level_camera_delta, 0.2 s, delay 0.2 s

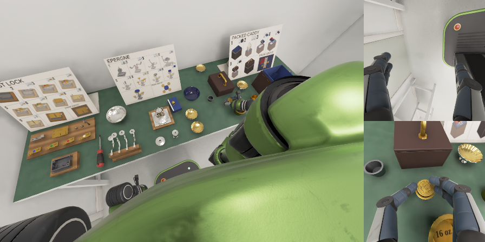R 334 691 500, -7 65 76, 96 -18 24, 27, tips 0 -22 145, 12 17 145, -12 25 147. L -241 780 -79, -30 93 -19, 92 34 19, 126, tips 0 75 145, 12 -74 147, -12 -74 147. Base. Head -25 64. Camera 1534, 0 90 44, 100 0 0

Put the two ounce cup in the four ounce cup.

R500500500500500500513t500492500i500509501m500508500 L500500500500500500500 B500500500
